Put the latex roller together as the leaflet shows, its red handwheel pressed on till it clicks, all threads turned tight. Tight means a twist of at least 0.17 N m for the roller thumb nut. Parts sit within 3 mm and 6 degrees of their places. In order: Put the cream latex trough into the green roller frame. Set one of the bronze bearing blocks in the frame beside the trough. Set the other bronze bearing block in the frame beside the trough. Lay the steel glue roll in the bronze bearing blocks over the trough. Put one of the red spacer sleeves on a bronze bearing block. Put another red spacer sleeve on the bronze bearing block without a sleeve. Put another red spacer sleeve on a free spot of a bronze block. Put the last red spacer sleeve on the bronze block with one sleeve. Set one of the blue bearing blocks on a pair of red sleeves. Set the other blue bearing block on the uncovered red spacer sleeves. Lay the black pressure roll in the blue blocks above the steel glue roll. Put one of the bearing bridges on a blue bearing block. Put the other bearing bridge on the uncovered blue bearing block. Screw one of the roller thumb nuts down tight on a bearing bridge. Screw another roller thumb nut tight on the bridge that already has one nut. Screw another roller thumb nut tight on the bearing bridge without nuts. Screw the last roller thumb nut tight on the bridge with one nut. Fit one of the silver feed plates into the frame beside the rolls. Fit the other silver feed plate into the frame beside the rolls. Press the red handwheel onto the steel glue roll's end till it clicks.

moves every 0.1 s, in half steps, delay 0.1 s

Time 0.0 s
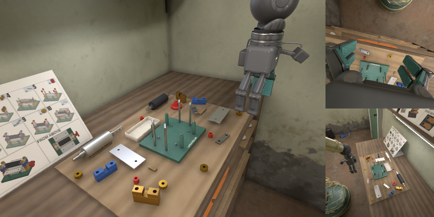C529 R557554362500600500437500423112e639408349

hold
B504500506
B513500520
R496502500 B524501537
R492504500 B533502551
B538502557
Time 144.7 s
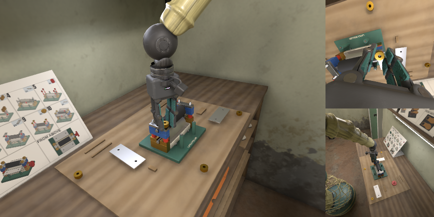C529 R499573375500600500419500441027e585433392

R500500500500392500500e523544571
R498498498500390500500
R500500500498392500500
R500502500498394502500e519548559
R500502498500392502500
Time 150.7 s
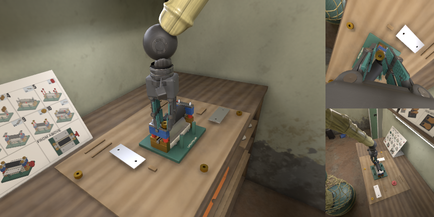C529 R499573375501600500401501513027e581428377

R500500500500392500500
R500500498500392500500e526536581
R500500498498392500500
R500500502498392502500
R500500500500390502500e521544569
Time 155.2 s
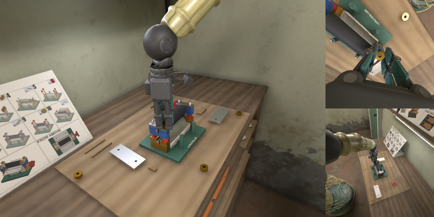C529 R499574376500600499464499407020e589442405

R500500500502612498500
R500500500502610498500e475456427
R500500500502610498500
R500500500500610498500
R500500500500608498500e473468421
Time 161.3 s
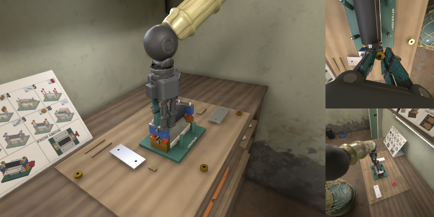C529 R499574375500600499538499408020e592451415

R500500500500608498500e484458453
R500500500500608496500
R500500500500606496500e480456443
R500500500502606498500e481456441
R500500500502608498500
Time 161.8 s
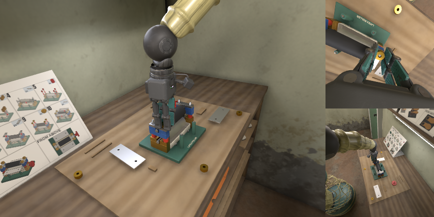C529 R499574376500600499450499413020e589441404

R500500500502606498500
R500500500502606498500e475460425
R500500500502606498500
R500498500500588498500
R500498500502546500500
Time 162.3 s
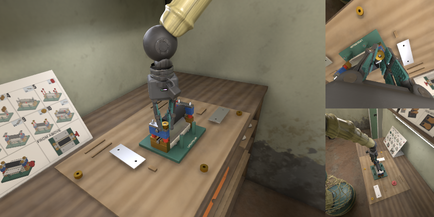C529 R499574376500600499400500504020e582430382

hold
hold
R500498500500548500500e491490472
R500498500500586500500
R500498500500564500500
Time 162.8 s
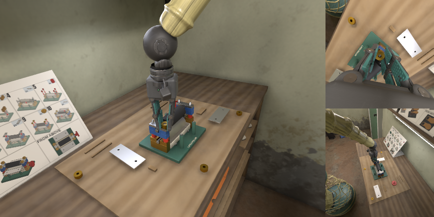C529 R499574376500600499407500537021e580427374

R500498500502526500500
hold
hold
R500498500500504498510
hold
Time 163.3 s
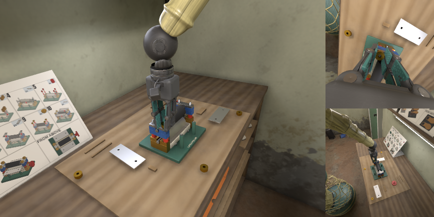C529 R498574376500600499416500554021e579426372

hold
hold
hold
hold
R502482498
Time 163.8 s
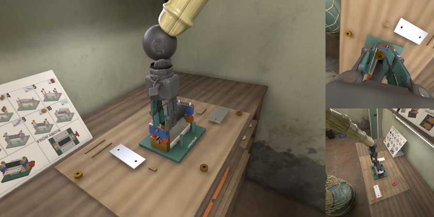C529 R498574376501600499417501555032e579426371

R504462496500496500500
R515454489500478502500e540476512
R527460479500456500503e547478526
R539488474500438500500e539490534
R545516468500428500500e526502537
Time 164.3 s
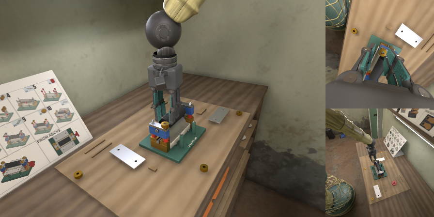C529 R503565373500600500406500534035e588421375

R548530466500426500500e518510541
R546532466500426500503e516512541
R548532466500424500500e512514539
R548532466500426500500e510516534
R548536464500426500500e505520532
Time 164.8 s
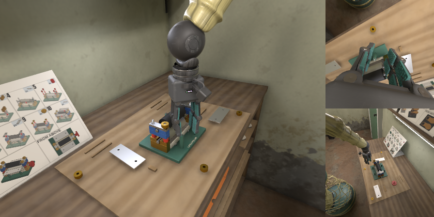C529 R516573364500600500407500464038e592424385

R548546466500426500503e495524530
R539562472500438500500e475530519
R531574479500452498500e460534508
R517564487500472498500e458530498
R504544494500490500500e468520495
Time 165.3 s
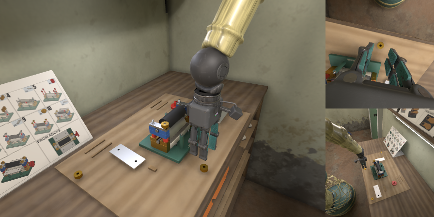C529 R526589356500600500441500419041e585432389

R502526498
R502514498
R500506500
hold
hold
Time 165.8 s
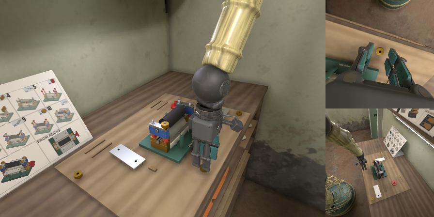C529 R527594356500600500442500418041e581434388

hold
R498512498
R498526498
R498530500
R500524500
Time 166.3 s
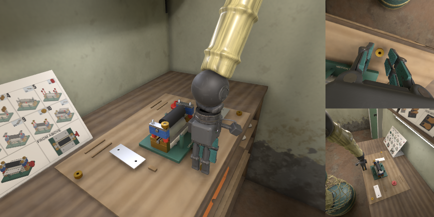C529 R526599356500600500442500418041e578436386

R500516498
R500510498
hold
hold
R500498500500500500470
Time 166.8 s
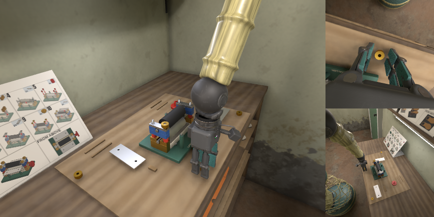C529 R526601356500600500442500418041e575437385

hold
R500500500
hold
hold
hold
R500480500e517492513
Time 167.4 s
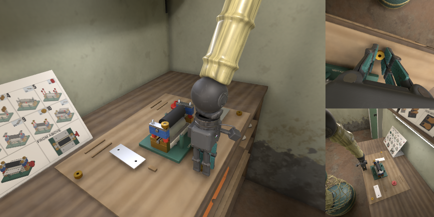C529 R526601356500600500442500418020e576437385

R500456500e537480520
R502428500e559466523
R500410500500494500500e573462531
R488406505500472500500e578478551
R479418515500448500500
